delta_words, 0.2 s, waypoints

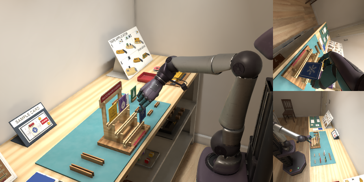R 14 633 1032, -48 84 25, -45 1 -89, 41, tips 15 7 124, 15 84 125, 6 43 69, -10 41 61, -22 40 55. Base. Camera 796, -1 47 88, 100 2 0

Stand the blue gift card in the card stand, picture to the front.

R left 48 up 19 near 47 tipaway 0 close 15t500505500i500496500m500500501r500499500l500500500 B500500500
